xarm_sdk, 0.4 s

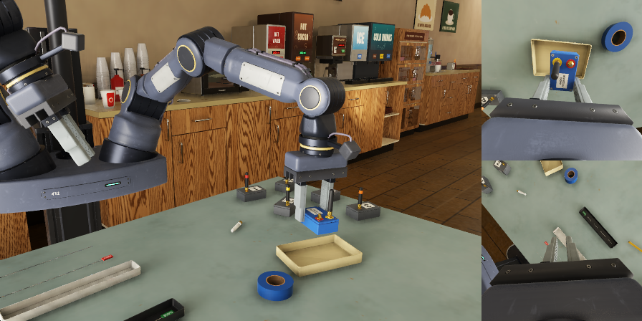R 558 -72 236, 15 45 -88, 90 -43 -7, 16. L 662 315 89, -1 -2 -100, -17 -98 2, 44. Camera 1191 -183 386, -82 52 -26, 53 85 0
right.set_servo_cartesian([557.9, -72.3, 235.5, -175.6, -27.7, 62.4])
right.set_gripper_position(127)
left.set_servo_cartesian([661.5, 315.3, 88.5, 178.9, 0.4, -9.9])
left.set_gripper_position(339)

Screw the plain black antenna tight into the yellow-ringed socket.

right.set_servo_cartesian([557.7, -72.5, 235.6, -175.5, -27.7, 62.4])
left.set_servo_cartesian([664.0, 319.4, 71.3, 179.8, 0.1, -9.9])
left.set_gripper_position(264)
